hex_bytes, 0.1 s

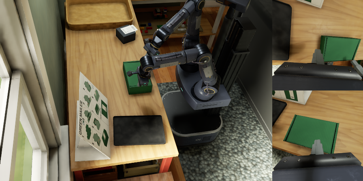R 134 1286 1358, -48 82 -30, -51 2 86, 0. L 101 1256 1126, -11 98 19, -19 -21 96, 0. Base. Camera 2152, 5 76 65, 100 -6 0

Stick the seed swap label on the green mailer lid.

7AC90A7808548528EABA2802806801800800800FFF800800800
